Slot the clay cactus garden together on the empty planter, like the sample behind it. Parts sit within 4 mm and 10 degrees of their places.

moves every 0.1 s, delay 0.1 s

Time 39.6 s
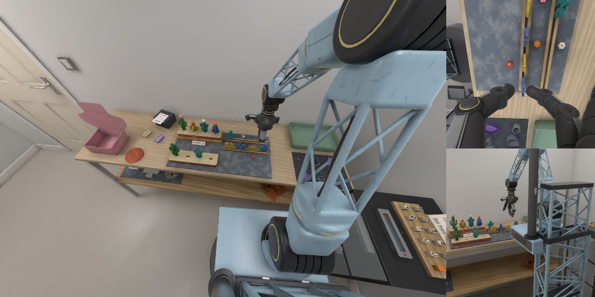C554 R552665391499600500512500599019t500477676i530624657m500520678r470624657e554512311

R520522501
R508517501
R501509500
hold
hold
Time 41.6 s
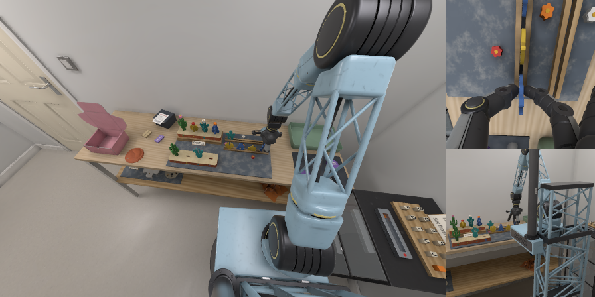C554 R562692392500600500512500599004t500485676i530624657m500513679r470624657e559524332

Rt500505498i500499501m500491496r500499501
R500499500t500509495i500495504m500484492r500495504
R500492500t500512495i500491508m500482491r500491508
R499485500t500511495
R494479498t500512495i500492506m500482492r500492506
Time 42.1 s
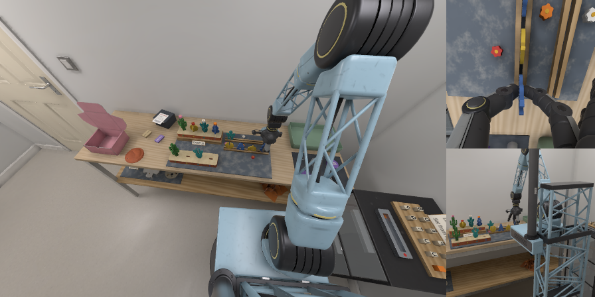C554 R562691392500600500512500599001t500487676i530620661m500511678r470620661e559523330

R485476497i500492506r500492506e496487481
R469476494i500492506r500492506e488486479
R454478491t500511495i500492505r500492505
R444483489500500500500i500496502r500496502
R442487488501500500500
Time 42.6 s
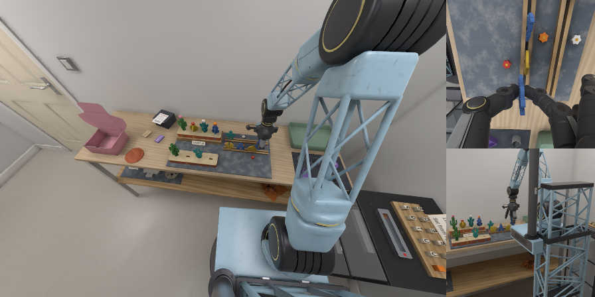C554 R550679389500600501512499599000t500487676i530608670m500511678r470608670e553517320

R442491488i500497502r500497502
R440493488501500500500i500494503r500494503
R440495488
R440496488501500501500
R440499488501500501500i500496502r500496502
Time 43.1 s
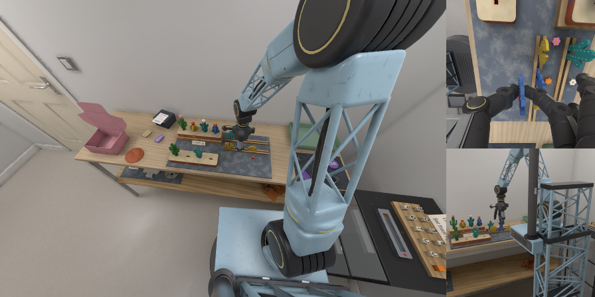C554 R518674382501600503512497599000t500487676i530601674m500511678r470601674e539514313

R440501488
R442504488501500500500i500496502r500496502
R446506489
R456511491
R469515494
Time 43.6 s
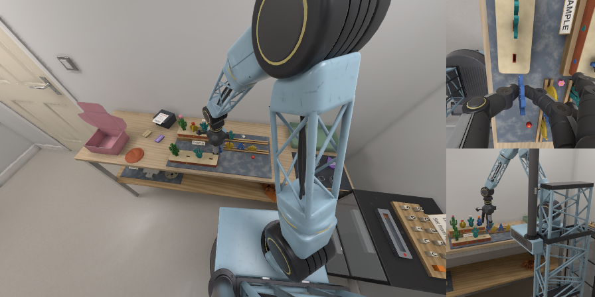C554 R486675376501600504512496599000t500487676i530596676m500511678r470596676e524516311

R485516497
R495513499
R500508500
hold
hold
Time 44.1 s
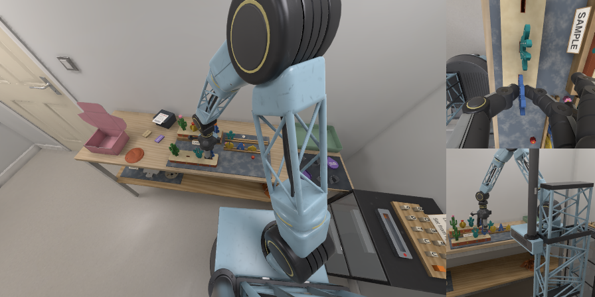C554 R478682374501600504512496599000t500487676i530596676m500511678r470596676e517520315

hold
hold
hold
R501501500500499500500
R501503501
R501505501
